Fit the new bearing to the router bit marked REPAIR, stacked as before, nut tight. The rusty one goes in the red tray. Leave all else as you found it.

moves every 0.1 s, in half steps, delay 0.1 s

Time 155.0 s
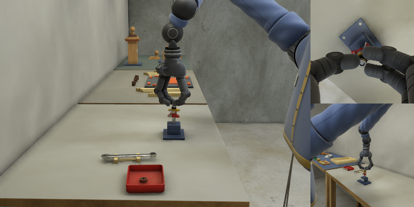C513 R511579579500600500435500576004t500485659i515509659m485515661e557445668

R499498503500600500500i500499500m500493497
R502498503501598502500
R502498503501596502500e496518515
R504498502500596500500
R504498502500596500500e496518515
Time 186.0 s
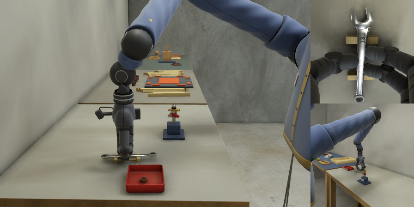C513 R472605520500600507494493600006t500483659i515513661m485512661e520466600

Rt500502498
hold
Rt500502499
hold
hold
R502498499
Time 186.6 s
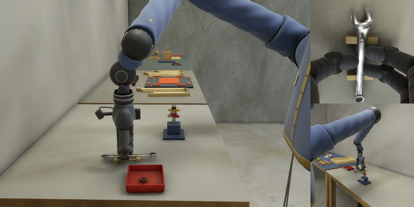C513 R472605520500600507494493600006t500483658i515513660m485512660e520467600

R502496499
R502494499
R502492499
R502488496
R502486496
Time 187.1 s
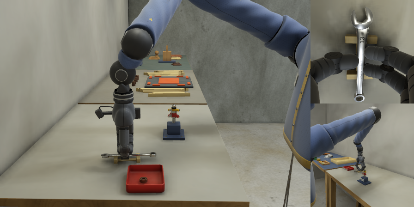C513 R472604520500600507494493600006t500483658i515512660m485512660e521466600

R502488499
hold
hold
hold
R501494497i500498498m500498499
R502488499
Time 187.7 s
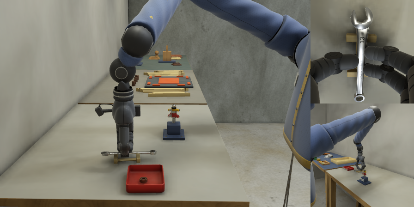C513 R472603520500600507494493600006t500483658i515512660m485512660e521465600

R503482498t500503499i500497498m500497499
R503482498
R502486499
hold
hold
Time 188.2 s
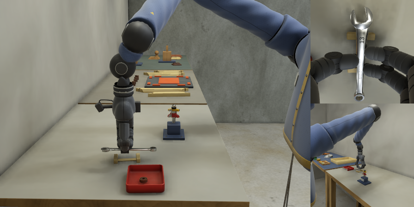C513 R472599520499600507494493600006t500483659i515512660m485512660e522463600

hold
R502492496t500504498i500496498m500496498
R502484496
R502480499
R502480499
R502486499
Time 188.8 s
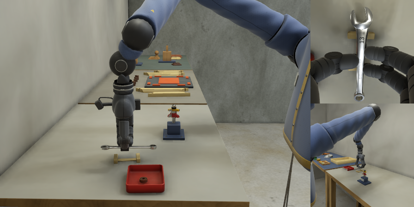C513 R472597520500600507494493600006t500483659i515512660m485512660e523462600

hold
hold
R515492512500508500500t500505497i500495498m500495497
R533484528498520501500t500507496i500494497m500494496
R558472551498536504500e513484578
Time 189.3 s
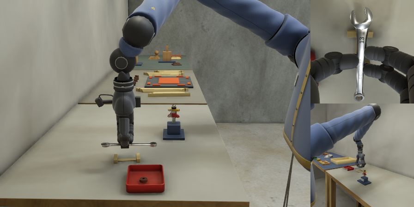C513 R473595521500600507496493600006t500483659i515512660m485512660e524461602

R578464571497550502500t500508496i500493497e521480601
R587458581497556502500m500493497
R590456585498558501500
R591458583497560499500
R591458579497558499500
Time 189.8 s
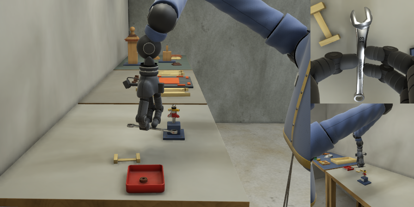C513 R493586540498600504540497592006t500483659i515512661m485512661e531455630

R590458582497558499500e551488610
R586458580497556499500e557488604
R577464569498550497500e553494594
R565472558498542497500e547498574
R542490534501528497500
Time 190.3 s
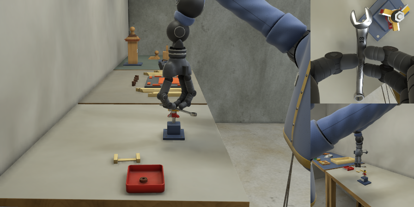C513 R516576561499600500580501560006t500483659i515512661m485512661e545452660

R524508518501516497500
R509510503
hold
R503498498502500499500
hold
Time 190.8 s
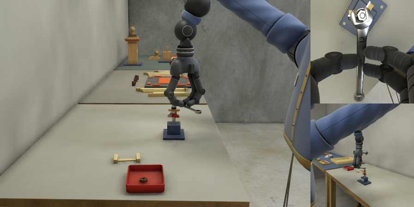C513 R522576567500600500588500548006t500483659i515512661m485512661e548453666

hold
hold
R508496490501500497500t500511494i500491495m500491495
R513498484503502493500t500512493i500490494m500490494
R515502483504502495500
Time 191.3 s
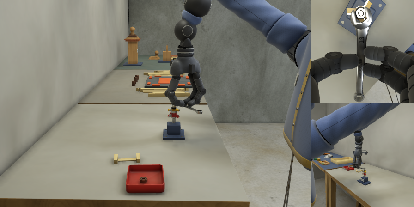C513 R523576566502600501588498547006t500484659i515512661m485512661e548453665

R514506486504500495500
R509510492
R502512496
R502508499
hold
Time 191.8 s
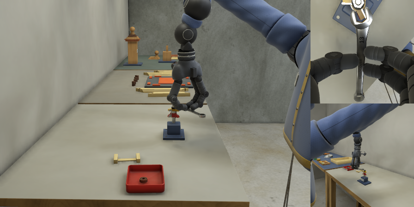C513 R525579564505600503588495547006t500484659i515512661m485512661e545454661

hold
hold
R501498497500502500500
hold
R497498499
R497498502
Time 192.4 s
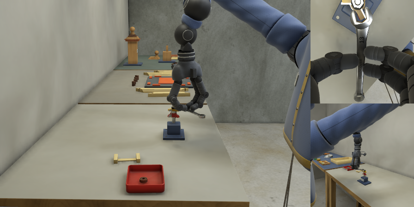C513 R525579564505600502589495546006t500484659i515512661m485512661e544454661

hold
R501498502
R502498503500496500500
R504496507500488500500
R506496508500486500500
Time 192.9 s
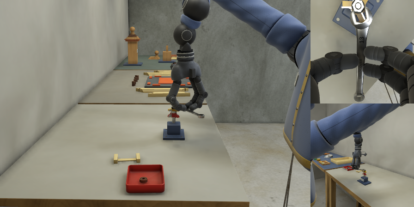C513 R524580565505600502588495547006t500484659i515512661m485512661e545455662

R501498509500488500500
R497498509501490502500
R496498508501492502500
R499496506500494500500
hold
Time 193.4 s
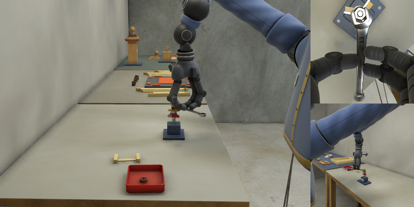C513 R524580568504600503582495557005t500484659i515512661m485512661e546454664

hold
R501498497500502500500
R494498492500514500500t500514492i500488493m500488493e498500497
R487498487501526502500t500515491i500488492
R481498486501536502500
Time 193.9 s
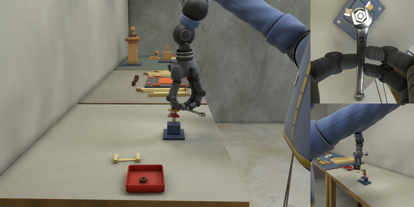C513 R523579568505600502584495554005t500484659i515512661m485512661e546454664

R476498485500542500500i500487492
R472496487500546500500
R471496488500544500500
R471498493501538502500e494510502
R474496493499528503500t500513491m500486491e497506502
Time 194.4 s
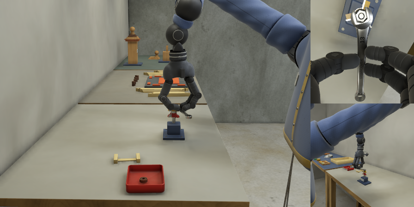C513 R517580565506600501598494520005t500485660i515513661m485513661e543457663

R481496496499516503500e498506504
Re501504504
hold
hold
R502496499498494501500i500486492m500485492
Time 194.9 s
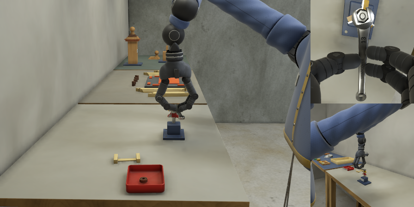C513 R515580565506600501600494507005t500486660i515514661m485515661e542458662

R514496496498488501500
R522496478501488502500t500511491i500487493m500487493
R521496455501488502500
R488498436499468506500
R450504428497444509500e471494435
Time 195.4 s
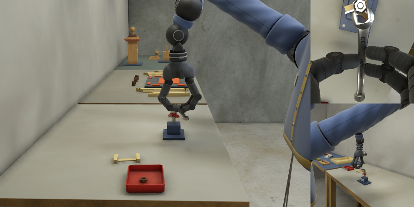C513 R518579560505600501599495516005t500485659i515513661m485513661e541457659

R425518427497428507500e466500427
R414530428497420502500e460510418
R412536429498418501500
R412536429498418501500
R412538429498418501500t500511492i500489494m500489494
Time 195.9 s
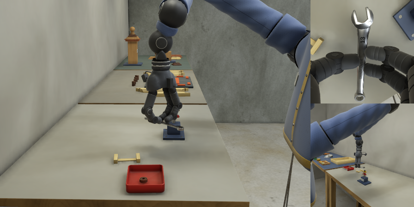C513 R499585541501600500569499572005t500485659i515513661m485513661e531457637

R412538429499418503500e471516402
R417536433499422503500e476514403
R426534439499432503500e480518412
R448540458497452502500e482524440
R472544476498472501500e482530466
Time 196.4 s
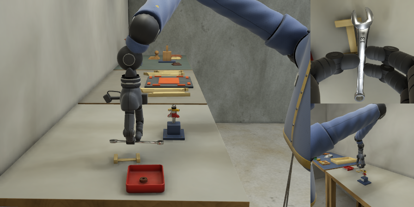C513 R474597522501600501500499600005t500485659i515513661m485513661e523462607

R488536493499488503500e484528487
R499526498e487522499
R502512499e492512503
hold
R502498499
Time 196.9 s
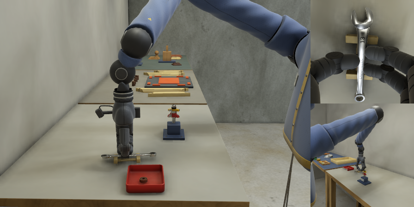C513 R472605520500600500492500600005t500485659i515513661m485513661e521466605

hold
Rt500509494i500492496m500492496
Rt500503498i500497499m500497499
Rt500499500i500501500m500501500
R502496499t500498500i500502500m500502500
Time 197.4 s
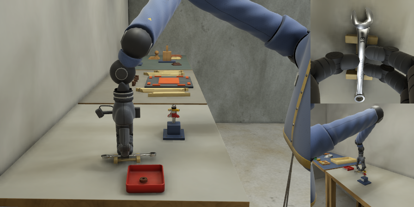C513 R472605520500600500492500600006t500484659i515513661m485513661e521466605

Rt500496500i500504500m500504500
Rt500495500i500506500m500506500
R502494496t500488501i500513500m500513500
R502482496t500483501i500518500m500518500
R502466499t500482507i500524512m500524512
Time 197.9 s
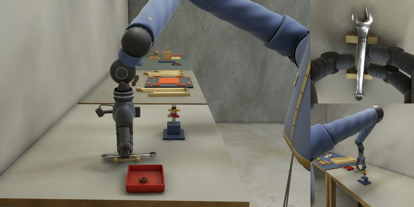C513 R472604520500600500492500600024t500475660i515522661m485522661e521466605

R507444503498504504500t500476516i500525517m500525517
R515428504493508512500t500473515i500527514m500528514
R529414512486520526500t500471509i500526506m500527506
R547406520478530536500t500472503i500525502m500525502e551446610
R554404524472534540500t500476500i500527500m500527500e560448619
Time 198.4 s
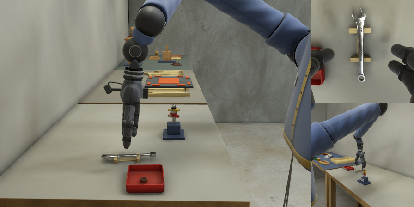C513 R476586522486599494502507600104t500436677i515562678m485563678e527456616

R555408521468534543500t500481500i500523500m500522500e560456609
R544424516470528534500t500488501e549470585
R537438512474522527500i500507500m500507500
R524458508482516519500t500495499
R518472502489510512500i500501500
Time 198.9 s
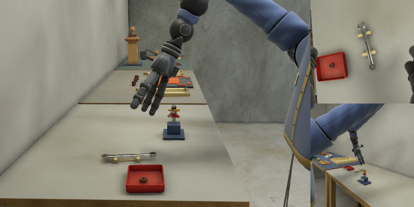C513 R487564528450584477522538590152t500411678i515590678m485590678e544443643

R510486501
R504494499498502501500
hold
hold
hold
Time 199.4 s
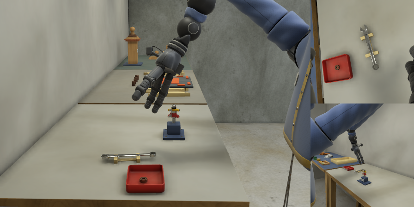C513 R488562528448582476523541588152t500408677i515590678m485591678e545443644

hold
hold
hold
hold
hold
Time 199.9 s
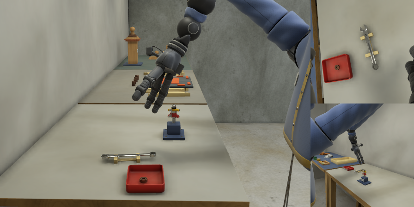C513 R488562528448582476523541588152t500408677i515590678m485591678e545443644

hold
hold
hold
hold
hold
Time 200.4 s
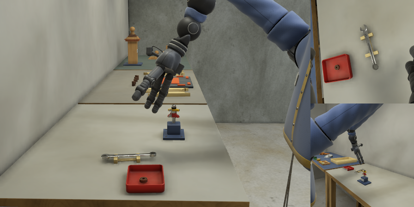C513 R488562528448582476523541588152t500408677i515590678m485591678e545443644

done
